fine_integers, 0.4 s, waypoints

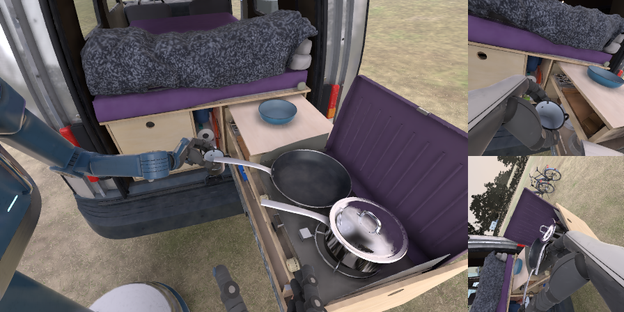R 591 -166 1172, 9 99 -4, 90 -10 -42, 136, tips 21 -16 175, 30 148 177, 6 149 178, -18 150 173, -40 147 146. L 573 378 960, 75 4 -65, 6 -100 1, 72, tips 21 -19 177, 34 -112 178, 9 -113 178, -15 -61 79, -31 -59 72. Camera 519 -280 1565, 16 72 -68, 97 -25 -4
59076,-16644,117200,-14739,-8481,-9386,13630,2124,-1550,17527,2993,14845,17698,563,14916,17795,-1779,14970,17269,-3988,14702,14587,57290,37818,96001,-28391,-894,-12966,7222,2133,-1864,17659,3371,-11150,17827,886,-11283,17815,-1465,-6057,7934,-3101,-5949,7213

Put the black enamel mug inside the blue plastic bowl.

59075,-16645,117181,-14747,-8489,-9398,13630,2120,-1548,17527,2995,14843,17699,560,14914,17796,-1782,14968,17270,-3989,14700,14588,61460,43310,106662,-28118,-1655,-12872,5730,2317,-4179,17361,3280,-9966,17671,861,-10061,17584,-1420,-6037,7927,-3028,-5924,7271
